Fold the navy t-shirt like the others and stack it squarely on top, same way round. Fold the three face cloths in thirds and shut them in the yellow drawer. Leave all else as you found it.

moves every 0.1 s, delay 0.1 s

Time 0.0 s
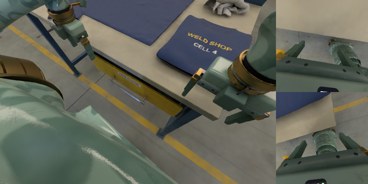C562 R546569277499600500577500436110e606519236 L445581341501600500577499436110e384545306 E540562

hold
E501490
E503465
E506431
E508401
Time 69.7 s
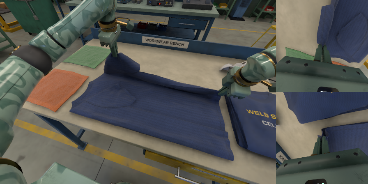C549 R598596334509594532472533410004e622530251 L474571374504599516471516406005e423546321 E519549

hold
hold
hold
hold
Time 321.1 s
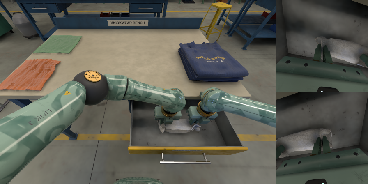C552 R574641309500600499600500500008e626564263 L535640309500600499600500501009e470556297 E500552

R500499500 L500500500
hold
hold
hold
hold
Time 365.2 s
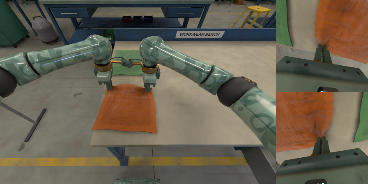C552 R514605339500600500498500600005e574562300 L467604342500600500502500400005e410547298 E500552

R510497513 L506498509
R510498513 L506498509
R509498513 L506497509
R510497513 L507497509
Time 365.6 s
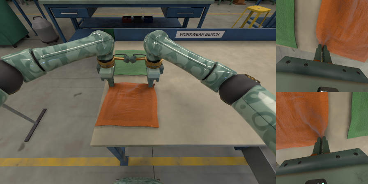C552 R518604345500600500498500600005e574560301 L469603346500600499502499400005e415547300 E500552

R510497513 L507498508
R510497512 L506498508
R505498507
hold
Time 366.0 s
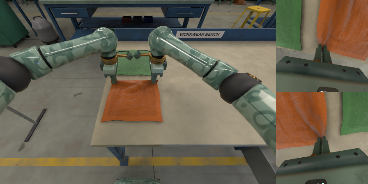C552 R522603350500600500498500600005e574559301 L472602350500600499502499400005e419546302 E500552

L500500499
hold
R501500500
hold
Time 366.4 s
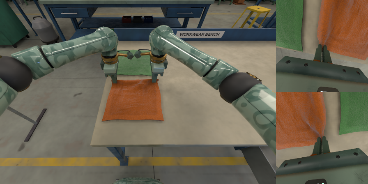C552 R522603350500600500498500600005e574559301 L472602350500600500502500400005e419547302 E500552

R500499498502500501500 L500498498502500500500
R499497496506500501500 L499496496506501500500
R499496495508500500500 L498494494509501500500
R499496494509501500500 L498493493509500499500
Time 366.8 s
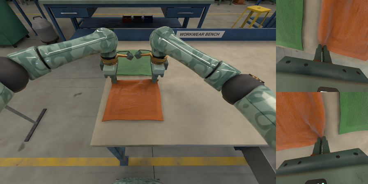C552 R522602349500600507498493600005e577561300 L472601349500600507501507400005e415546300 E500552

R499497492511501500500 L498495492511500499500
R500498490514500500500 L498497490514500500500
R499499487515500501500e516515489 L499499487515500500500
R499499486516500501500 L499499486515500500500
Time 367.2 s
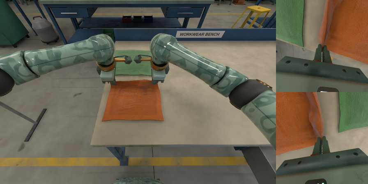C552 R522601345499596527499473596005e584565297 L471599345500596527501527404005e407547297 E500552

R499501487516500500500 L499501487515500500500
R500506487515500500500 L499505486515500500500
R500508486515500500500 L499507486515500500500
R500508486515500500500 L500508486515501500500
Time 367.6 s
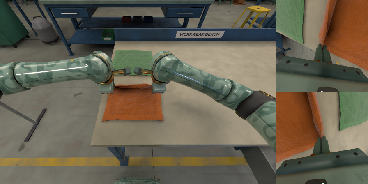C552 R522603340499588548499452588005e589572291 L470601339499588548501548412005e401551293 E500552

R499506490511500501500 L500506489512501500500
R499503495506500500500
hold
R500499500500500500500
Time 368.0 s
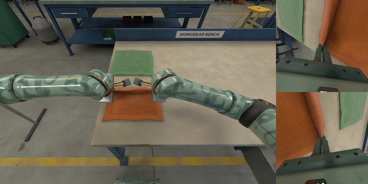C552 R521605337499582557499442582005e591575289 L470603336499582557501557418005e400554291 E500552

hold
L500499499
hold
R500499499500500500510 L500499499500500500505
R500499499500500500505
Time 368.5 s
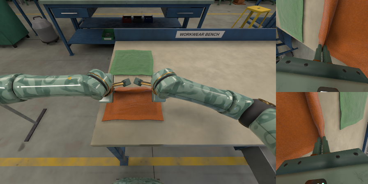C552 R522605337499582557499443582005e591575289 L470603336499582557501557418005e400554291 E500552

R500498499501500500509 L500498499501499500508
hold
R500499498500500500509 L500498498500500500510
R500499498 L500498498500500500500
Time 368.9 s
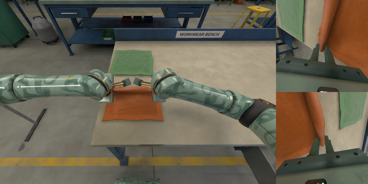C552 R521605337499582557499443582028e591575289 L470602336499582558501558418029e400554291 E500552

R500498496 L500499496499500500500
R500499491498500500500 L500499491498500500500
R500499488496500500500 L500499488497500500500
R500499487496500500500 L500499487496500500500
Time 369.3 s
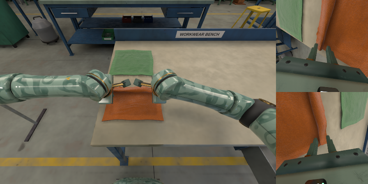C552 R521604334499583556499444583028e591575289 L470602333499583556501556417029e399553291 E500552

R500500487496500499500 L500500487496500500500
R501500487496500499500 L500500487496500500500
R500499486494500500500 L500499486494499500500
R500499484491500500500 L501499484491500500500
